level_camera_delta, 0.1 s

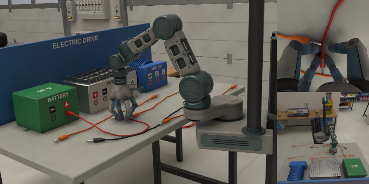R -104 564 1612, 0 100 0, -90 0 -44, 27, tips 0 -26 155, 31 0 153, 0 19 157, -20 0 157. Base. Camera 1431, -2 27 96, 100 6 0

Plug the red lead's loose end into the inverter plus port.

R500490501500500501485t500500500i500500500m500451458r549500459 B500500500
